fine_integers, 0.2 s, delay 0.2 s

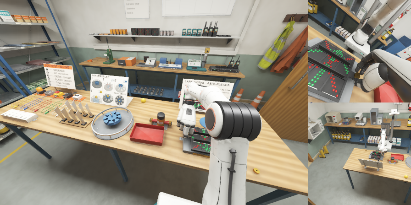R 506 61 79, -5 1 -100, -100 6 5, 22, tips 21 45 176, 34 88 178, 8 88 177, -14 60 80, -31 60 72. Base. Camera 27 176 655, 79 18 -59, 23 -97 0
50605,6092,7915,21316,-22697,-696,2212,2093,4463,17611,3446,8802,17806,839,8808,17675,-1408,6044,7988,-3130,5982,7191,0,0,0

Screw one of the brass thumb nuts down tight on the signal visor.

50514,6243,7818,28907,-10853,-363,4009,2093,3564,17641,3344,9748,17803,839,9713,17776,-1407,5829,8817,-3061,5659,8067,3,-1,-1
